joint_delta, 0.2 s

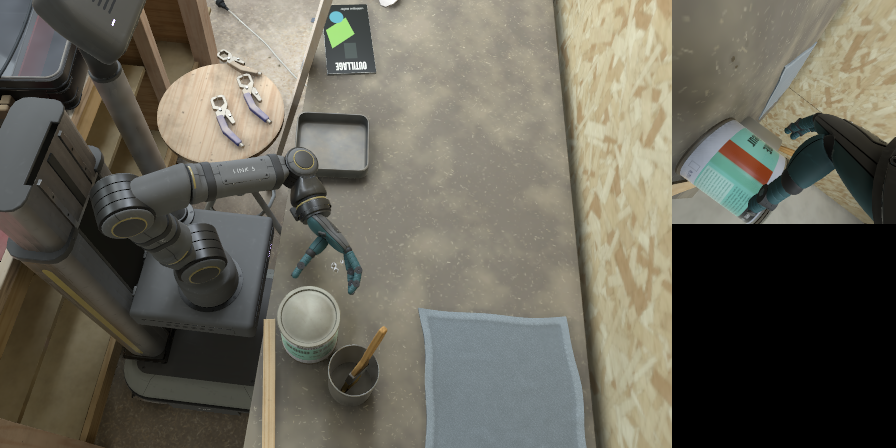R joints -30 -24 0 133 -80 89 27, 331 -80 94, -17 -96 -21, 98 -17 0, 81, tips 13 -13 102, 18 91 103, 4 92 104. Torso joints 241. Camera 365 -435 1015, -2 46 -89, 99 11 3

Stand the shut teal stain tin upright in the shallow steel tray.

R500500501500501501500500t500499500i500500500m500500500
